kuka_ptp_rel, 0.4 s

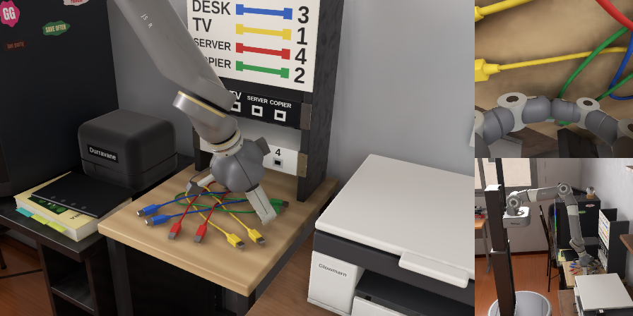R joints 6 75 -36 96 -53 -36 13, 606 -354 12, 39 -18 -90, 59 81 9, 0, tips 0 -14 157, 30 117 163, 0 5 157, -30 108 169. Torso joints 912. Camera -58 -725 495, 76 49 -44, 54 -84 0

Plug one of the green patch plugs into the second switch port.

PTP_REL {A1 -1.74, A2 -5.70, A3 -1.79, A4 8.11, A5 0.37, A6 -8.68, A7 -9.88}
SET_thumb({thumb_x 0.0, thumb_y 3.8, thumb_z -1.5})
SET_index({index_x 0.0, index_y -7.8, index_z 4.5})
SET_middle({middle_x 0.0, middle_y -3.8, middle_z -1.0})
SET_ring({ring_x 0.0, ring_y -4.1, ring_z 2.0})
